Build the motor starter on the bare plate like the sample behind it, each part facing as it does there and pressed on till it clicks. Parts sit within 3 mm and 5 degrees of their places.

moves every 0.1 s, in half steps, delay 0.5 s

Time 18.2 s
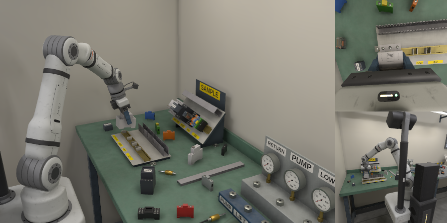C521 R450657615522597511544500410053e410554532

hold
R507514503498502499500
R514528507498504499500
R512532508
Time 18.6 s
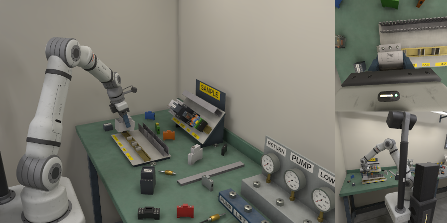C521 R449660616521597511544500410053e410555533

R505520503
R498510499
R496506500
R492502498
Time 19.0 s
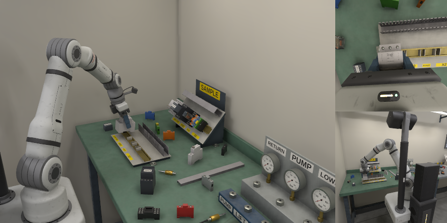C521 R451663616522597510543499410053e411557536

R491498496
R491500496503500495500
R491500496505500489500
R491500496506500487500
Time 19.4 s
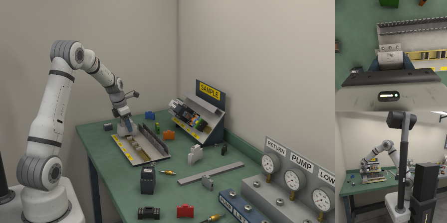C521 R451667617522597510543500410053e412558538

R493500497505500489500
R496500498503500495500
R498500499
hold
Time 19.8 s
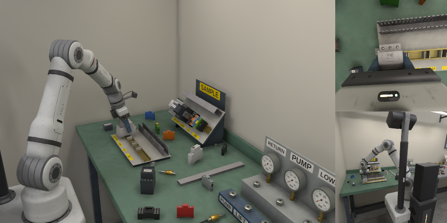C521 R450667617528595512542499409053e410557537

hold
R500508500
R502514501
R504522502
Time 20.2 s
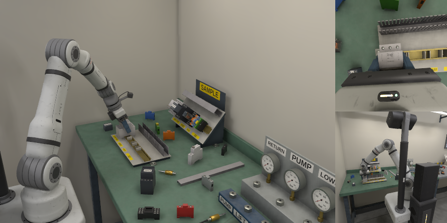C521 R450667616533593515542499409053e409556536

R504528502
R504530502
R504528500
R502516501
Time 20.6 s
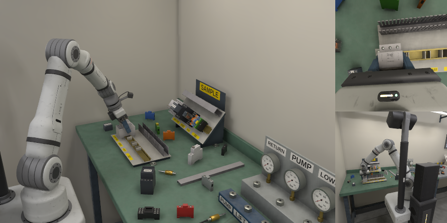C521 R450667617533593515542500409053e409556536

R500506500
R498500499
R498494499
R498492499
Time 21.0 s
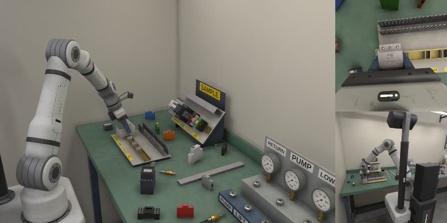C521 R450668617533593515542500409053e409557537

hold
hold
R498494499498500499510
R498494499498500499508
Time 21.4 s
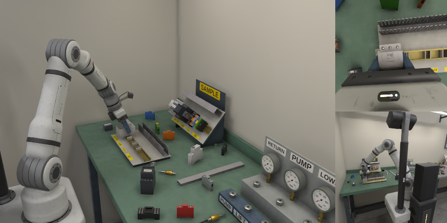C521 R450668617533593515542500409053e409556536

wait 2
R497494496
R491480496500500500500
R482450491502500501537
R471416486
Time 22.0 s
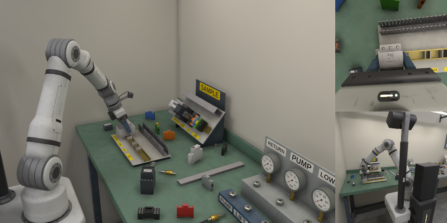C521 R449667617533593515542499409061e409556536

R484402468501502503500
R517410446505506504500
R547432423509508509500
R560454407514510513500
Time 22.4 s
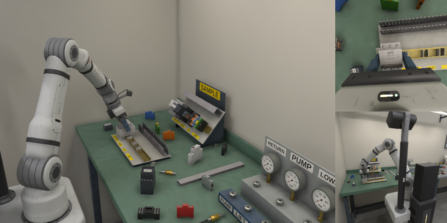C521 R448662616533593515542500409061e407554533

R560472396516512514500
R559484393516516512500
R555490389515518509500
R550494384513518506500
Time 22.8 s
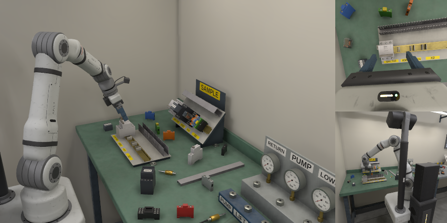C521 R450644606530594518539504408095e405547516

R545498382507520503500
R542502378500522500500
R537506376492522498500
R532510371485524499500
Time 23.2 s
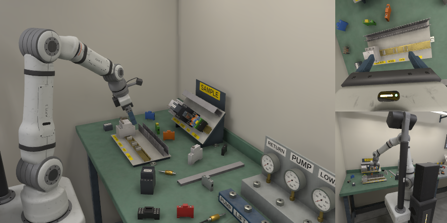C521 R462640583524593526528519406098e402542498

R527512369480524500500
R522516369478524500500
R515520370477522502500
R511526375478520505500
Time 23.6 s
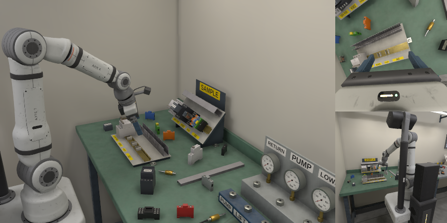C521 R471640558527593525514521403098e395541486

R508532389485516504500
R506536408489512504500
R506536436493508501500
R508532464
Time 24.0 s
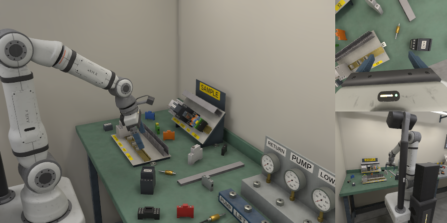C521 R475643531528596507498508400098e389541482

R505524485
R503514495497500501500
hold
hold
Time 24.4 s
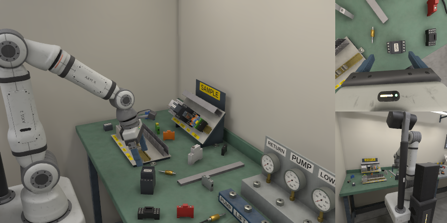C521 R476650511526597498489501401098e389541483

hold
R504512500500498500500
R510526498500496500500
R514540498500496500500
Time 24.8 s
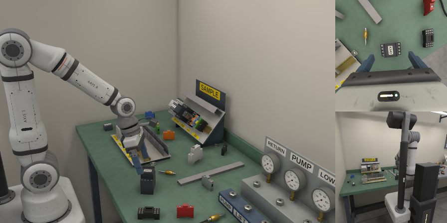C521 R477653509526597497488500401098e391541484

R514550498
R515556501
R515554501
R512544499
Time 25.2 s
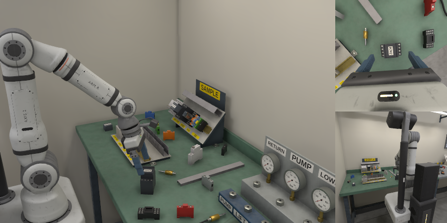C521 R478656509526597497490499401098e394541485

R508532497502500501461
R505520498
R504510500
hold
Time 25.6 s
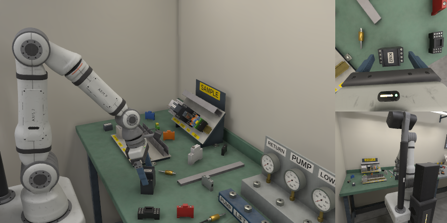C521 R481667509526597497491500400098e405542489

R500500500
hold
hold
R500480504498498499500
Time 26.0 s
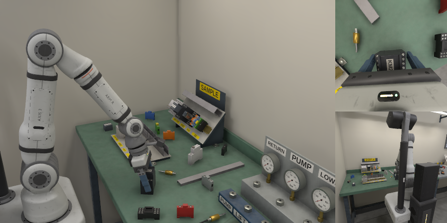C521 R482672509525597498491500400080e411543491

R499458515500492500500
R500434547499472502500
R498424579499452502500
R500432604501438498500
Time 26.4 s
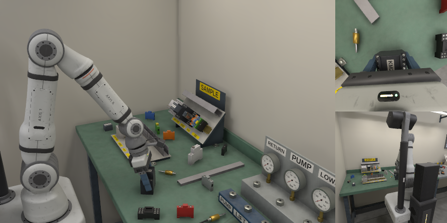C521 R482672509525597498491500400072e411543491

R496448611503432493500
R494464610503430488500
R493472609503430484500
R487480607500430482500
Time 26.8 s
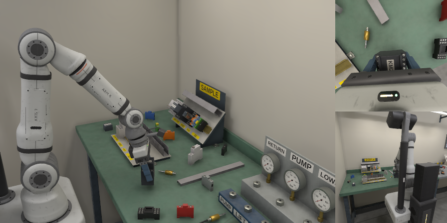C521 R482661518525597501509499400072e403542489

R484482603495430482500
R476488602492430485500
R473492600489430490500
R467496597485430499500
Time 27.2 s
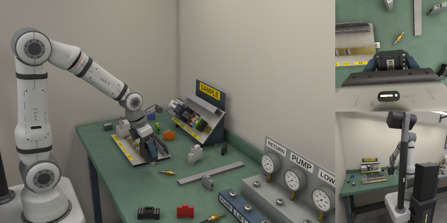C521 R481652540528595516555498416072e402542490

R464500596483432508500
R458504593486432516500
R455508591487434523500
R449514593492434527500
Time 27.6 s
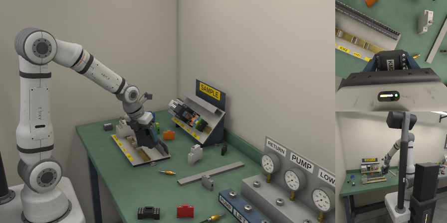C521 R477650561527593524588487453072e405542495

R446522592495436529500
R448532582500446524500
R458540566502460519500
R473538543502476510500
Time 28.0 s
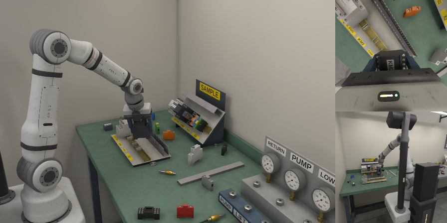C521 R469651580505597522600494501072e413545507

R488530521
R495518506502498501500
hold
R500502500
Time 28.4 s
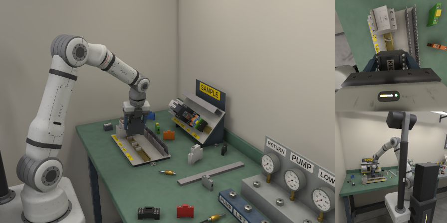C521 R459657597481597518592511538072e422552522

hold
hold
hold
R501506498
